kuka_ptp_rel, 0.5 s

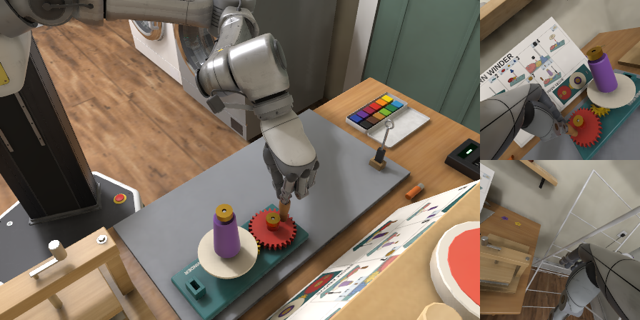R joints 100 43 -64 103 -108 95 -100, 562 7 291, 0 0 -100, 100 0 0, 104, tips 9 -10 133, 25 112 135, 7 113 135, -11 113 131. L joints -1 76 6 114 56 -69 39, 544 587 109, 1 0 -100, -97 -24 -1, 0, tips 17 -44 135, 18 -56 136, 7 -47 76, -11 -44 67. Torso joints 592. Camera 961 406 651, -68 17 -71, 27 96 -3

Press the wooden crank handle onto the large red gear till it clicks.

R: PTP_REL {A1 -0.03, A2 0.09, A3 0.02, A4 0.09, A5 0.01, A6 -0.02, A7 0.02}
L: PTP_REL {A1 -0.02, A2 0.35, A3 0.43, A4 0.22, A5 0.44, A6 -0.33, A7 0.07}
L: SET_thumb({thumb_x 0.0, thumb_y -0.1, thumb_z -0.9})
L: SET_index({index_x -0.3, index_y -1.3, index_z 0.5})
